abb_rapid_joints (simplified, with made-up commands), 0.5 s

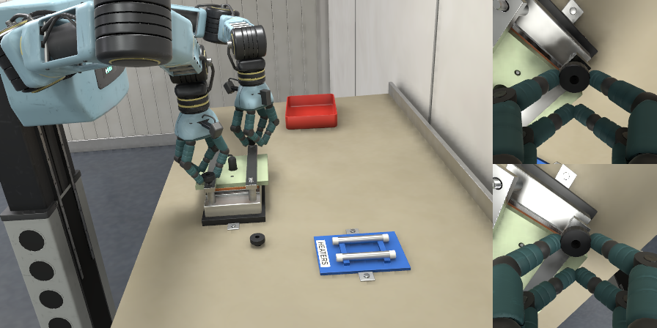R joints 108 41 -120 138 86 -68 -122, 300 -114 104, 0 0 -100, -81 -59 0, 22, tips 18 -18 131, 19 20 131, -19 7 127, -19 -6 127. L joints 74 26 -84 106 -104 92 124, 406 35 104, 0 -1 -100, 71 70 -1, 22, tips 18 19 130, 19 -20 131, -19 -6 127, -19 5 126. Torso joints 779. Base. Camera 459 -1001 530, -7 90 -42, 99 4 -9
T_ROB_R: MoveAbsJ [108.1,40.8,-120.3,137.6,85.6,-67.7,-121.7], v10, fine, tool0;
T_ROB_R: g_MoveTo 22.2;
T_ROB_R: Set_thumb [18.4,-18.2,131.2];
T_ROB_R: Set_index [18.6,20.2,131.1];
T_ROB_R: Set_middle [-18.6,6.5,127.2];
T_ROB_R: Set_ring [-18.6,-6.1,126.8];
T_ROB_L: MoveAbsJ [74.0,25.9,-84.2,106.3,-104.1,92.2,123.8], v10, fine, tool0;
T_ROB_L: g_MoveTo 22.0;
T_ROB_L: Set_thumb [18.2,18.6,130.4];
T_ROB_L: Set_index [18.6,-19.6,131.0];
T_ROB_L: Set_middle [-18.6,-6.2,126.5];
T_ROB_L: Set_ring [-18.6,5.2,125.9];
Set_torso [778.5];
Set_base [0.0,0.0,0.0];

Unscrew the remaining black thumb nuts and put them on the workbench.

T_ROB_R: MoveAbsJ [111.6,45.6,-120.3,140.6,88.5,-69.1,-153.7], v50, fine, tool0;
T_ROB_R: g_MoveTo 7.7;
T_ROB_R: Set_thumb [18.4,-11.2,129.1];
T_ROB_R: Set_index [17.6,9.3,128.1];
T_ROB_R: Set_middle [-18.6,9.8,128.2];
T_ROB_R: Set_ring [-18.6,-9.2,127.9];
T_ROB_L: MoveAbsJ [73.7,28.6,-80.9,108.1,-103.7,95.1,149.5], v50, fine, tool0;
T_ROB_L: g_MoveTo 7.1;
T_ROB_L: Set_thumb [18.2,3.6,124.4];
T_ROB_L: Set_index [17.6,6.3,119.0];
T_ROB_L: Set_middle [-18.6,2.9,121.3];
T_ROB_L: Set_ring [-18.6,-3.4,120.9];
Set_base [-0.1,-0.2,0.0];
